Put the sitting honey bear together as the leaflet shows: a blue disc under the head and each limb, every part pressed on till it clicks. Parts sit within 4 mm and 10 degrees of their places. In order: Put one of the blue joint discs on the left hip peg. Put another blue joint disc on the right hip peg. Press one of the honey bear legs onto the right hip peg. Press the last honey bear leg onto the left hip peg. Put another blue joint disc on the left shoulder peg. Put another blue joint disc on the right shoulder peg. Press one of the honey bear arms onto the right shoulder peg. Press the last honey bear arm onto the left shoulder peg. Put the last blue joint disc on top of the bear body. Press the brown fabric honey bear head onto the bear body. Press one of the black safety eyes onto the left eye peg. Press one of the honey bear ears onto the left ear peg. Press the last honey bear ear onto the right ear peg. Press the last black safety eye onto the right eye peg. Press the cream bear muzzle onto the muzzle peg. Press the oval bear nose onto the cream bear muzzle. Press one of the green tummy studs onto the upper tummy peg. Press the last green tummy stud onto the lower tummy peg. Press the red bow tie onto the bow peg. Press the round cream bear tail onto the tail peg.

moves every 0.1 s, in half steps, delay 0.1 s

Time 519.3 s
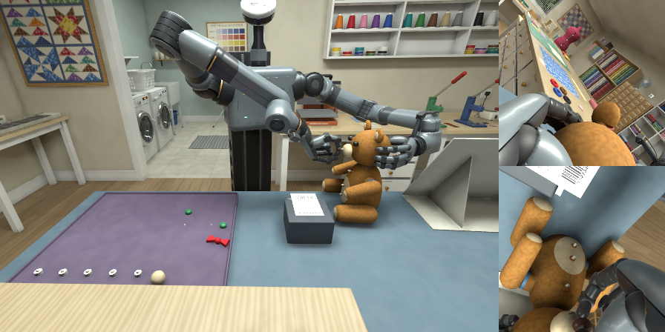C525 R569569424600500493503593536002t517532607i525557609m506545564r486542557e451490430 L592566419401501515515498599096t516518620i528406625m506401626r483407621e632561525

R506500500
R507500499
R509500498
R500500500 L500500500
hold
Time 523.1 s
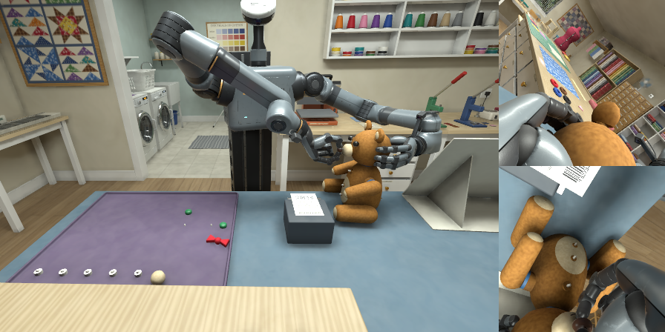C525 R570569424600500493503593536002t517532607i525557608m506545564r486542557e452490430 L593566419401501515515498599096t516518620i528406625m506401626r483407621e632561525

hold
R506500500
hold
hold
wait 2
R501500502
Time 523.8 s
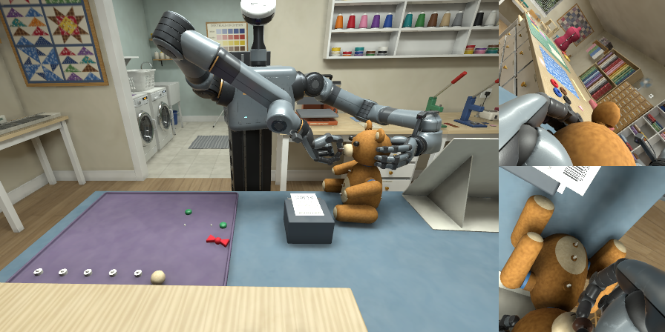C525 R570569424600500493503593536002t517532607i525557608m506545564r486542557e452490429 L593565419401501515515498599096t516518620i528406625m506401626r483407621e632561524

hold
R500498500
R500496500
R503496500
R506498500
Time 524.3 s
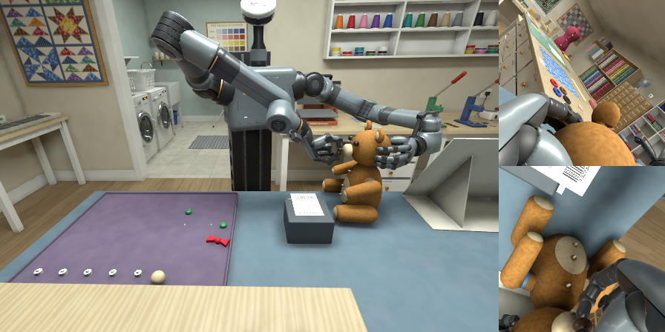C525 R570569424600500493503593536002t517532607i525557608m506545564r486542557e452490430 L593566419401501515515498599096t516518620i528406625m506401626r483407621e632561525

R506500500
R504500499
Lt503462506m500515499
R502498499
R500498497
